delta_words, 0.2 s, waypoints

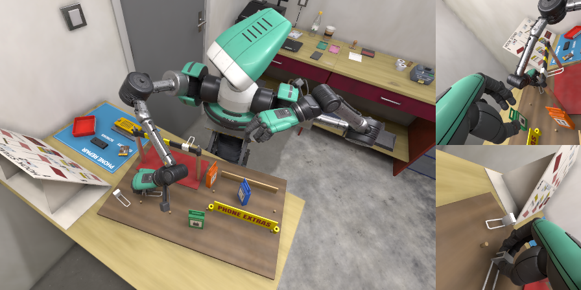R -218 768 417, -16 96 24, -99 -16 -1, 8, tips 15 35 124, 24 58 126, 7 58 125, -10 40 59, -21 40 54. L 152 485 457, -33 94 -6, 92 33 20, 24, tips 15 -27 125, 24 -66 126, 6 -66 125, -10 -40 66, -21 -39 60. Base. Camera 808, 6 75 65, 100 -8 0

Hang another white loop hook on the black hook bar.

R up 12 away 1 ccw 1 close 8t501512496i499494498m500495498r500501498l500500499 L open 1t500501500i500499500m500500500r500500500l500499499 B500500500
